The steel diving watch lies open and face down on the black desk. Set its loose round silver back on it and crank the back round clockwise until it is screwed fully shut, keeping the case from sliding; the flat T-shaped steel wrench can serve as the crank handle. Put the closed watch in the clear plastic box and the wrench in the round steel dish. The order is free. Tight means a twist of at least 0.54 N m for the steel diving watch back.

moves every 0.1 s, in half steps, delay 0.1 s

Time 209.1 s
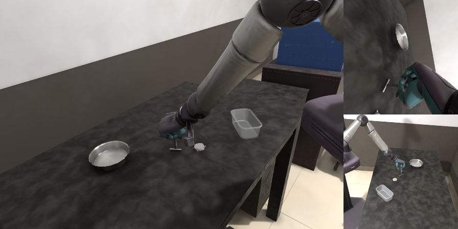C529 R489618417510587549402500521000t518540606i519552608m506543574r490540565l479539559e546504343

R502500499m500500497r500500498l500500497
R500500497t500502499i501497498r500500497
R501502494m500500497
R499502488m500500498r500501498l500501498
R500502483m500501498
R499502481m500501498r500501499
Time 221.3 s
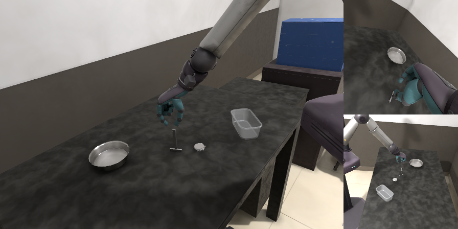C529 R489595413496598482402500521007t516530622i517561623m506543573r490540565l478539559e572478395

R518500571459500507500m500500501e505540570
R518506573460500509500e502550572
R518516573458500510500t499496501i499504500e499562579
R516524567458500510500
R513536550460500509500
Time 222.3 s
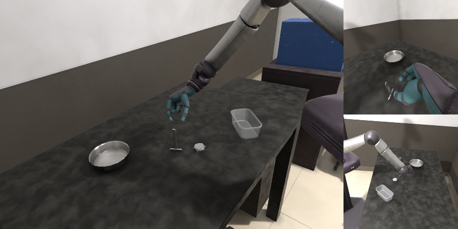C529 R493609431486573433402500520018t515524625i515570625m506543574r490540566l478539559e572509425

R497530475
R498514484500500500500
hold
hold
hold
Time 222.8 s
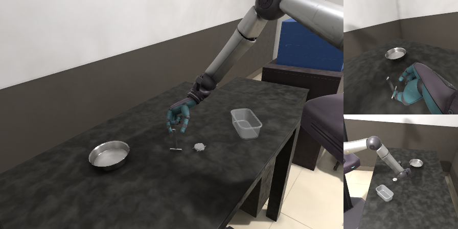C529 R492615427485571431402500521018t515524625i515570625m506543574r490540566l478539559e572512426

hold
hold
R503496498
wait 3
R499506488t500502500i500499500
R497516478500502500500t501509498i501494499m500500499r500500499e488508494
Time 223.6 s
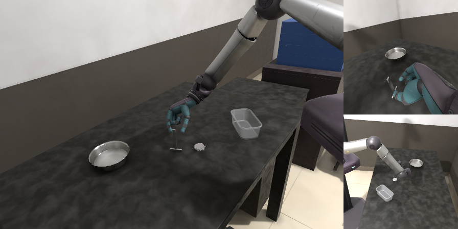C529 R492615426485571431402500521016t515525625i515569625m506543574r490540566l478539559e572511425

R495526469t500503500i500497500m500500501r499500500
R495528469t501509498i501493498m500500499r500500499l500500499
R498528472t499498501i499502501m500500501r500500501l501500500
R497524475i499501501
R498516480t499495501
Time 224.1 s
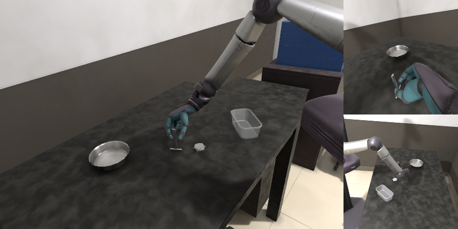C529 R491621421485571431402500522011t515529624i515567625m506543574r490540566l479539559e569515425

R498510484
Rt500499500
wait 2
R503498500t500502500i500498500
Rt501506499i501493499m500500499r500500499
Rt500501500i500498500m500501500r500500499
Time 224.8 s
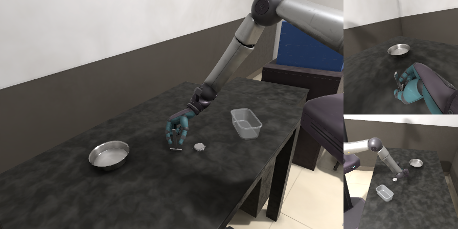C529 R491622419485571431402500522010t515529624i515565626m506543574r490540566l479539559e569515425

Rt500501500r499500500
Rr500500501
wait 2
Rt500505500i501494500
hold
Rt500505500i501493500
Rt500505500i500493500
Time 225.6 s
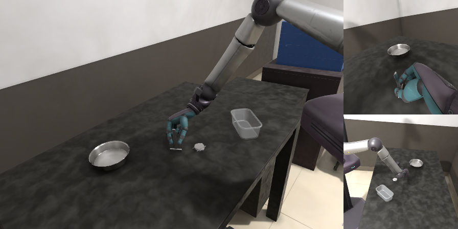C529 R491622419485571431402500522004t515533624i516560626m506544574r490540567l479539559e569515425

Rt500502499i500496499r500500499
Rt500508497i501491496m500499498r500500498l500500499
Rt501513495i502487494m500500497r500500497l500500497
Rt502515495i503486494m500500497r500500497
Rm500500497r500500497l501500497
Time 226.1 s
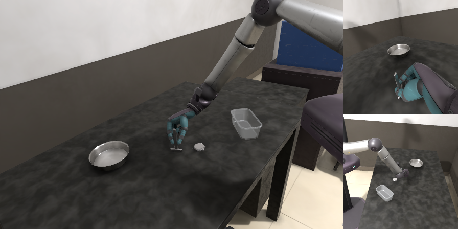C529 R491622419485571431402500522001t515534624i516557625m506544572r490540564l479539558e569515425

Rm500500497r500500497l501501498
Rm500500497r500500497l501501498
Rm500500497r500500497l500500498
hold
Rm500500497r500501497l500500498
Re506502505
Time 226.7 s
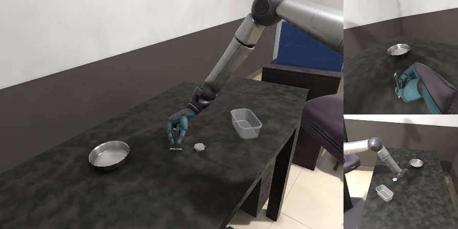C529 R491622419485571431402500522001t515535624i517557625m506544567r491540559l479540553e569515425

R503500498i501487495m500500497l500501498e517508517
Rm500500497r499501498e532514531
Re540516535
R502496499e538516532
R502490499503500500500m500501499r500502499l500501499e531506522
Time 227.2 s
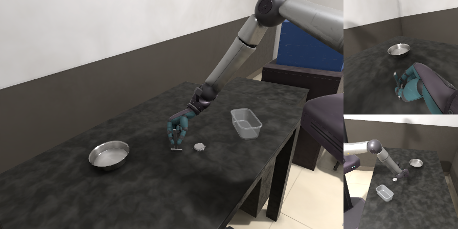C529 R491623419485571431402500522001t515535624i516557625m507544563r490541556l479541551e575518431

R500484497507500500500e520492511
R500480493518500497500e508470494
R500482486528500495500
R499486481536500492500
R497490478539500492500
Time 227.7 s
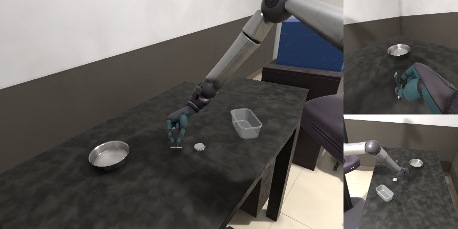C529 R491620418487580442402500522002t515535624i516557625m507545562r490543556l478542551e578511430

R497492478540500491500
R498494480540500491500
R498494480540500491500
R498496480540500491500
R498498480540500491500
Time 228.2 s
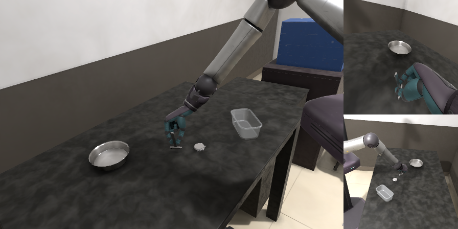C529 R490620415493595469403500522002t515535624i516557625m507545562r490543556l478542551e576503424

R499500478540500491500
R499500481540500491500e487496489
R498502480540500491500e482500486
R498504480539500492500e472502478
R498506480539500492500
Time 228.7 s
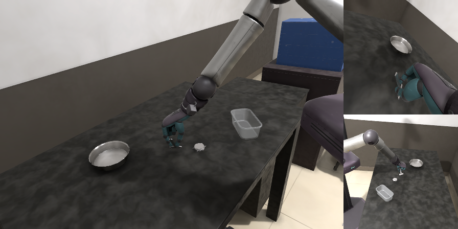C529 R489621412500600498403501522002t515535624i516557625m507545562r490543556l478542551e573501420

R498506484541500493500
R498506484541500493500
R500506483540500491500
R498506484540498491500
R500508486540500491500
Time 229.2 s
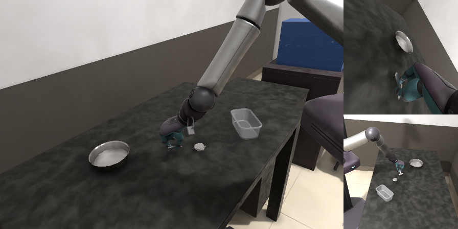C529 R489622410506597525403500522002t515535624i516557625m507545562r490543556l478542551e562501410

R500510486540500491500
R501510487540500491500
R501510487540500491500e452530446
R499510488541500493500
R499510488539500492500
